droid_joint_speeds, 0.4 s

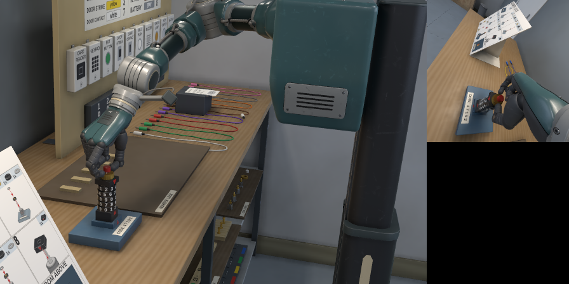R joints 85 42 -108 117 65 -35 17, 434 17 131, 1 2 -100, 38 93 3, 12, tips 12 28 106, 17 66 108, 6 45 63, -10 43 56, -22 42 51. Torso joints 756. Base. Camera 16 1088 605, 17 -93 -32, -98 -20 6

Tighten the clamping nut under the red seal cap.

[0.03, 0.01, 0.00, 0.08, -0.20, -0.08, 0.35, 0.82, -0.008, -0.027, 0.007, -0.004, 0.025, 0.006, 0.000, 0.000, 0.000, 0.000, 0.000, 0.000, 0.000, 0.000, 0.000, -0.006, 0.000, 0.000, 0.000]
